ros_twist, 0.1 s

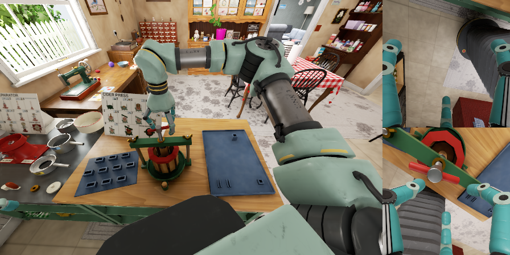R 488 -68 334, 0 0 -100, -26 -97 0, 73, tips 0 -46 147, 32 28 146, -39 22 147. L 293 382 364, 0 0 -100, 35 -93 0, 142, tips 0 82 147, 71 -41 147, -71 -41 147. Base. Head -22 43. Camera 100 -25 675, 68 -27 -68, -37 -93 0

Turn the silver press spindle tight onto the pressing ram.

right_twist: {linear: {x: -0.045, y: -0.268, z: -0.002}, angular: {x: 0.03, y: -0.02, z: 0.28}}
right_gripper: {position: 0.074}
right_thumb: {thumb_x: 0.000, thumb_y: 0.000, thumb_z: 0.000}
right_index: {index_x: 0.012, index_y: -0.004, index_z: 0.002}
right_middle: {middle_x: 0.000, middle_y: 0.000, middle_z: 0.000}
left_twist: {linear: {x: 0.000, y: 0.000, z: 0.000}, angular: {x: 0.00, y: 0.00, z: 0.00}}
left_gripper: {position: 0.142}
left_thumb: {thumb_x: 0.000, thumb_y: 0.000, thumb_z: 0.000}
left_index: {index_x: 0.000, index_y: 0.000, index_z: 0.000}
left_middle: {middle_x: 0.000, middle_y: 0.000, middle_z: 0.000}
cmd_vel: {linear: {x: 0.000, y: 0.000}, angular: {z: 0.00}}
head: {pan: 0.00, tilt: 0.00}
